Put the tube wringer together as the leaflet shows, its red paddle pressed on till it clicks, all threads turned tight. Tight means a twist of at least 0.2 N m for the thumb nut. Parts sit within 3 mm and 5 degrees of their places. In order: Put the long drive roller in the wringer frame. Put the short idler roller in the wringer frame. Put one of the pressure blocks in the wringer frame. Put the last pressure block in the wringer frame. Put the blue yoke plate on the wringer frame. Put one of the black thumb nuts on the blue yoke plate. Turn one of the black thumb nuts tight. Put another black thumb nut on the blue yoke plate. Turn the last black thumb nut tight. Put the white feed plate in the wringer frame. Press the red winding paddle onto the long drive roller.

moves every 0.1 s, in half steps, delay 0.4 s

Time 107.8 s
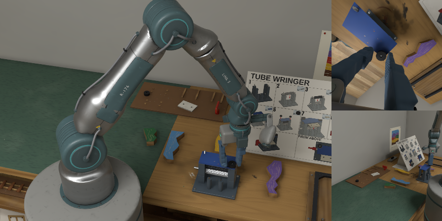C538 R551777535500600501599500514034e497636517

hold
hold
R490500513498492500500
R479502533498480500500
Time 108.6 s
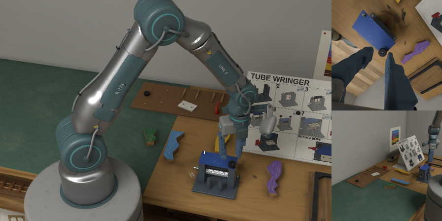C538 R550770537500600500598500518034e492632516

R431520611502432501500
R431520611502432501500
R429518612503432500500
R430518614503434500500
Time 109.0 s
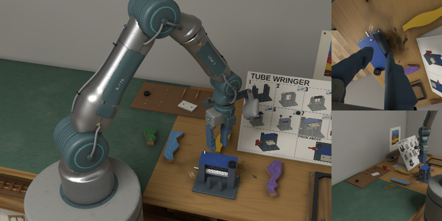C538 R539773556500600500585500553034e489632525

R431518612503434501500
R431518612503432501500
R432518611503432501500
R432518611502434502500
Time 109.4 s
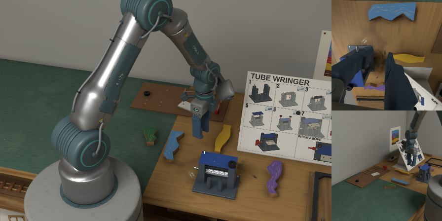C538 R525777579500600500549500587034e484635539

R431518611502434502500
R432518613502432500500
R432518612502432500500
R432518611502434501500
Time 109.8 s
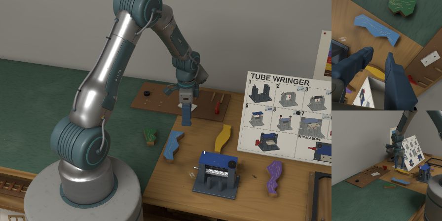C538 R511782603500600500503500600034e477641553

R432518610502434501500
R434518612502432501500
R435518611502432501500
R435518608501434501500
